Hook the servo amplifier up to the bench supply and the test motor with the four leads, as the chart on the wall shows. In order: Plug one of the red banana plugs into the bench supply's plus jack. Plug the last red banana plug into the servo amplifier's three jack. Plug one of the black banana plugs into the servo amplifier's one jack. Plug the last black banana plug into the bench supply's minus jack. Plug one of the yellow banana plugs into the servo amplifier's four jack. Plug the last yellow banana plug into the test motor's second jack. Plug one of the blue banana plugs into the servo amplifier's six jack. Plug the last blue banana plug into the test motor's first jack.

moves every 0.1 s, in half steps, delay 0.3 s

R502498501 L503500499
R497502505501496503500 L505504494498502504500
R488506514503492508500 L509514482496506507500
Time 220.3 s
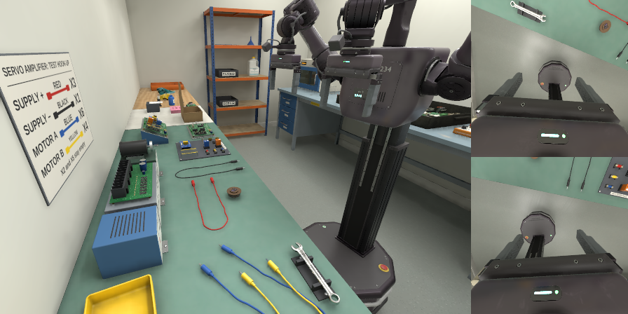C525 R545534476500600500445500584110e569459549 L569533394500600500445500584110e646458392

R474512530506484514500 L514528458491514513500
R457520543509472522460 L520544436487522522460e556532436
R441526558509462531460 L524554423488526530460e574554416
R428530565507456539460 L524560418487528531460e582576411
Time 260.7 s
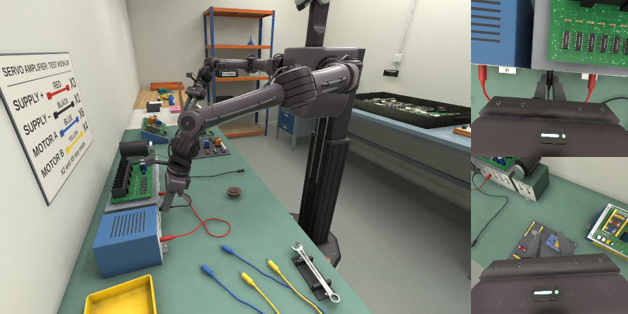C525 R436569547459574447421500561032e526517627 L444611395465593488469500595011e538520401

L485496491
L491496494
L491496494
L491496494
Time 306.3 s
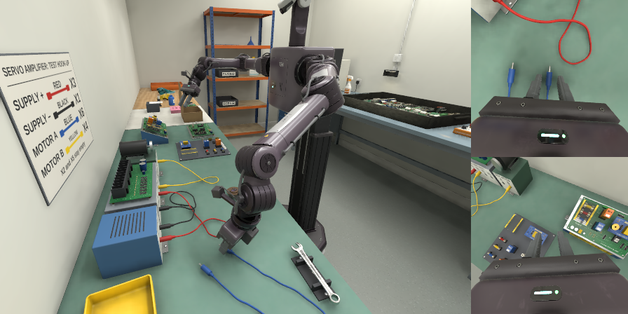C525 R424569572459574447421500561032e515517652 L494622365469592524560499580031e559527407

hold
L502500502500500500468
hold
hold
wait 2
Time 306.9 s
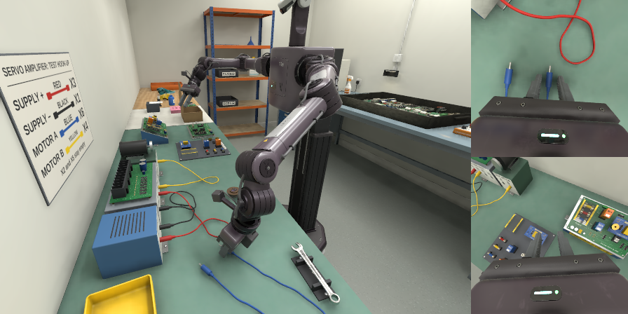C525 R424569572459574447421500561032e514517652 L494623365469592523559500580031e558527407

hold
hold
hold
hold
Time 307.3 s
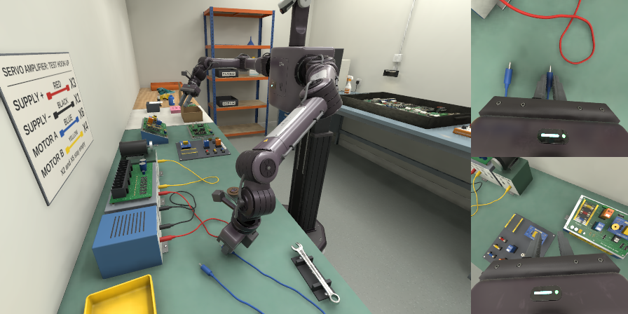C525 R424569572459574447421500561032e514517652 L494623365469592523559500580011e558527407

hold
L502486502
L499470504
L494448513500496502500
L487434528500492500500
L473444552500484500500
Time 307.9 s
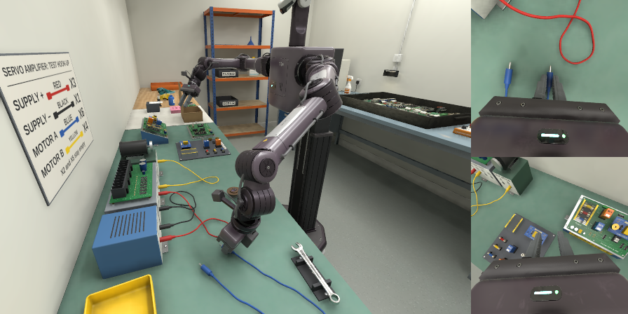C525 R424570572459574447421500561032e514517652 L494621365469592523559500580011e559526406

L457462576500478500500
L447478586500474500500e523492496
L441490593500472500500e504494499
L441494595500470500500
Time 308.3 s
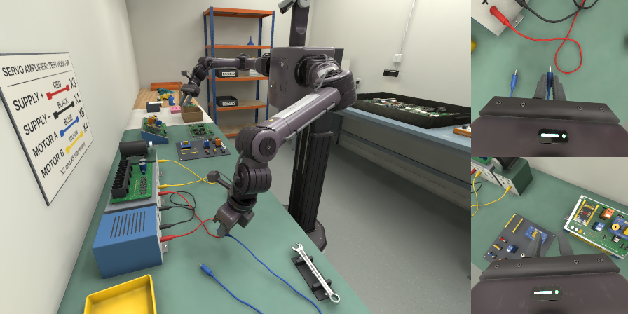C525 R424569572459574447421500561032e515517652 L489610374466592520552500586011e570521403

L443494596500470500500
L445494594502472502500
L443492594502472502500
L443494594500470500500
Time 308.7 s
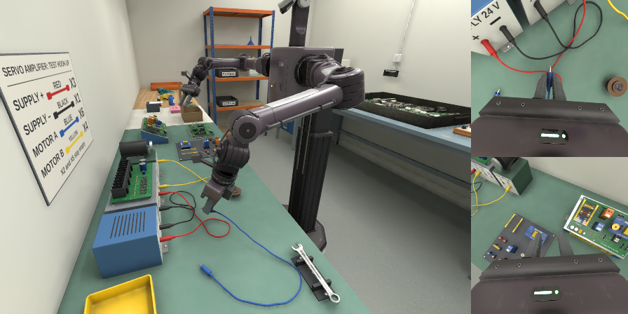C525 R424570572459574447421500561032e514517652 L476607394463592512532500595011e570520403

L443494596500470500500e430506518
L443494596500470500500e425502524
L443492594500470500500
L446492592500470500500
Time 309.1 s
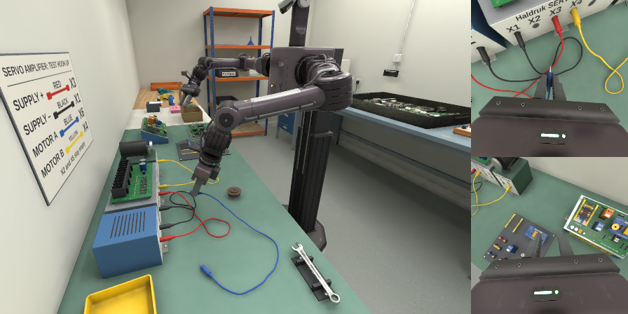C525 R424569572459574447421500561032e514517652 L462606415461592503510500600011e559522406

L446494590500472500500
L446498588500472500500
L448502578500474500500
L450514552500482502500
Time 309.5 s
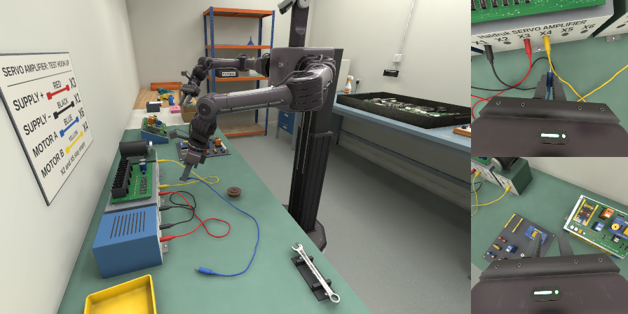C525 R424570572459574447421500561032e515517652 L449605436462592494487501599011e541524414

L455526525500490502500e451510550
L469526503
L483518495
L495510495500500500500
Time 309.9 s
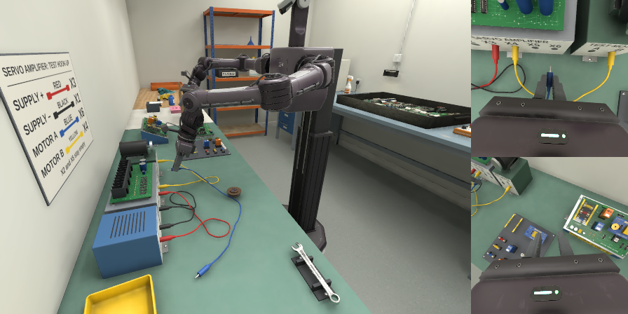C525 R424570573459574447421500561032e515517652 L437608451463592487471501596011e527527427

hold
hold
hold
hold
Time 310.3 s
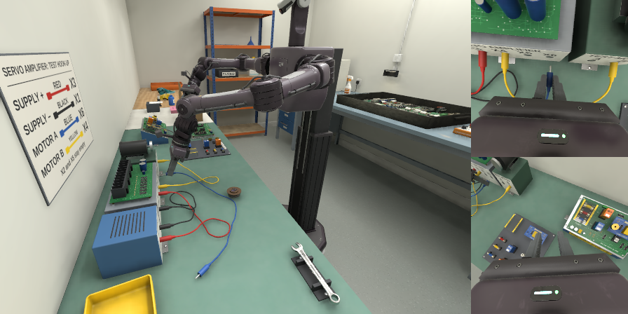C525 R424570572459574447421500561032e515517652 L433611450463592487469501595011e525528429

hold
L505500497
L505500495
hold
hold
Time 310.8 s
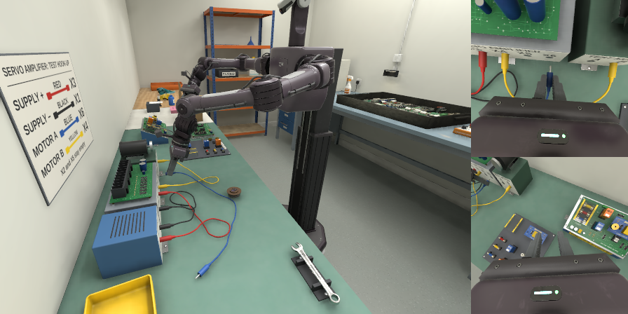C525 R424570572459574447421500561032e515517652 L433611450463592487470501595011e525528429

L493498493502498500500
L484498489504498501500
L483498491
L487498494
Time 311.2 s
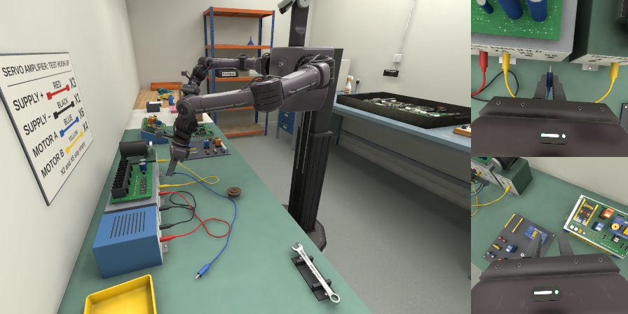C525 R424570572459574447421500561032e515517652 L433611450463592487469501595011e525528429

L487498494
L487498494
L483496491
L479496490
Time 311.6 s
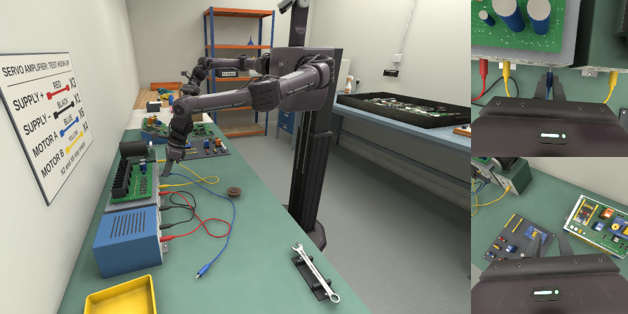C525 R424570572459574447421500561032e515517652 L429611448463592489469499595011e523528432

L479498490
L478498488
L481498491
L485498491
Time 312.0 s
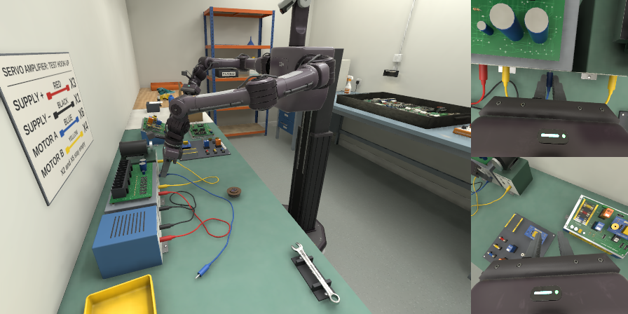C525 R425569572459574447421500561032e514517652 L427611448465593489469500595011e520528435

L491498492
L495498495
L497496495
hold
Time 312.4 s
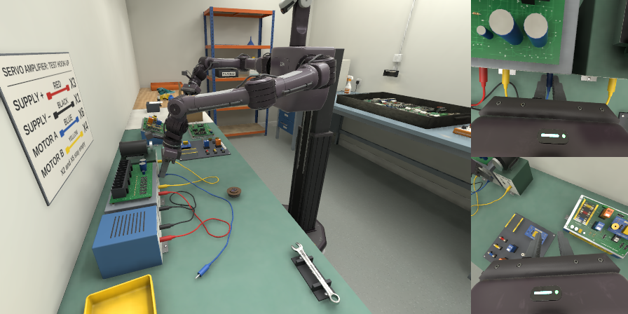C525 R425569572459574447421500561032e514517652 L426611447465593489469500595011e520529435

hold
L502496498
L506496499
L508496499
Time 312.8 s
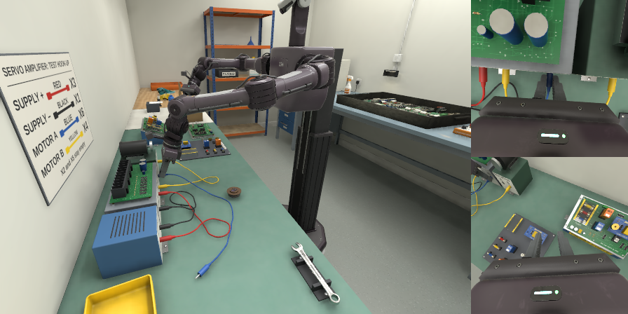C525 R424570572459574447421500561032e514517652 L426611447464593489469500595011e521529434

hold
hold
L506496499
hold
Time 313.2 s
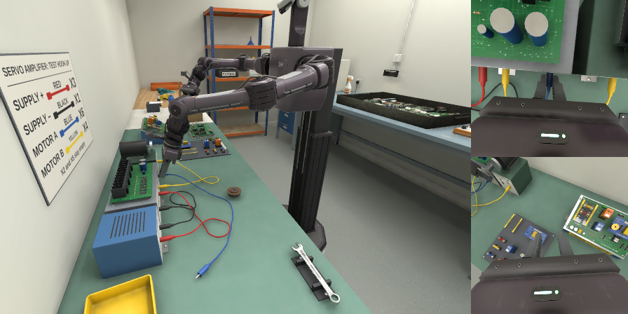C525 R424570572459574447421500562032e515517653 L426611447463592489469499595011e522529433

hold
L506496499
L506496499500500500516
hold
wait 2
